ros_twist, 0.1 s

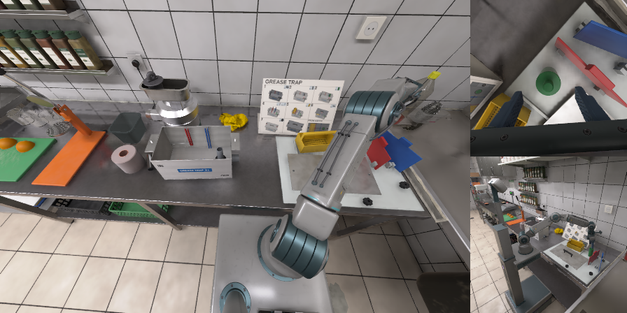R 587 -464 153, 11 -10 -99, -68 -73 0, 77. Base. Head 3 54. Camera -3 153 706, 58 3 -81, 5 -100 0

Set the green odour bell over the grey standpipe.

twist: {linear: {x: 0.000, y: -0.003, z: -0.008}, angular: {x: 0.00, y: 0.00, z: 0.00}}
gripper: {position: 0.077}
cmd_vel: {linear: {x: 0.000, y: 0.000}, angular: {z: 0.00}}
head: {pan: 0.00, tilt: 0.00}
